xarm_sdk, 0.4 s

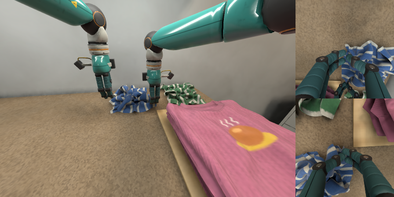R 588 -98 843, 0 -1 -100, -100 0 0, 0, tips 0 -7 144, 12 2 147, -12 7 144. L 573 88 898, 2 0 -100, 100 -1 2, 0, tips 0 12 145, 12 -5 147, -12 -5 147. Base. Head -9 29. Camera 198 -14 1073, 87 -13 -48, -15 -99 0
right.set_servo_cartesian([588.0, -97.9, 843.1, -179.9, -0.5, -89.8])
right.set_gripper_position(0)
right.move_thumb(0.0, -6.7, 143.9)
right.move_index(11.5, 2.1, 147.2)
right.move_middle(-11.5, 6.7, 143.6)
left.set_servo_cartesian([572.8, 87.8, 898.4, 179.1, 0.1, 89.6])
left.set_gripper_position(0)
left.move_thumb(0.0, 11.7, 145.3)
left.move_index(11.5, -4.8, 147.3)
left.move_middle(-11.5, -4.9, 147.2)
base.move(0.0, 0.0, 0.0)
head.move(-8.6, 28.6)

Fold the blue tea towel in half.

right.set_servo_cartesian([587.9, -97.8, 842.9, -180.0, -0.5, -89.8])
right.move_thumb(0.0, 5.0, 137.9)
right.move_index(11.5, -11.4, 140.7)
right.move_middle(-11.5, 4.2, 142.5)
left.set_servo_cartesian([572.7, 87.9, 898.2, 179.1, 0.1, 89.6])
left.set_gripper_position(819)
left.move_thumb(0.0, 72.9, 146.4)
left.move_index(11.5, -69.2, 148.5)
left.move_middle(-11.5, -70.0, 148.2)
base.move(-0.1, 0.0, 0.0)
